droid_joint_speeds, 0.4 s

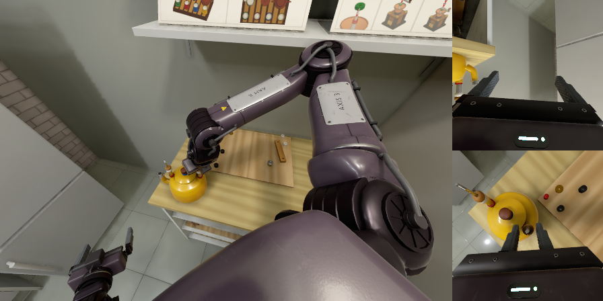R joints 113 43 -119 127 -66 -20 -11, 465 -155 163, 44 0 -90, 1 -100 0, 32. L joints -42 10 -3 133 0 -28 0, 427 202 85, 88 -9 -47, 16 98 9, 110. Torso joints 798. Base. Head -35 48. Camera 118 -46 648, 55 -38 -74, -57 -82 0

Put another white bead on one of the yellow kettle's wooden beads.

[0.31, 0.20, 0.22, 0.10, -0.33, 0.39, 0.09, 0.68, 0.00, 0.00, 0.00, 0.00, 0.00, 0.00, -0.01, 0.00, 0.000, 0.000, 0.000, 0.000, 0.00, 0.00]
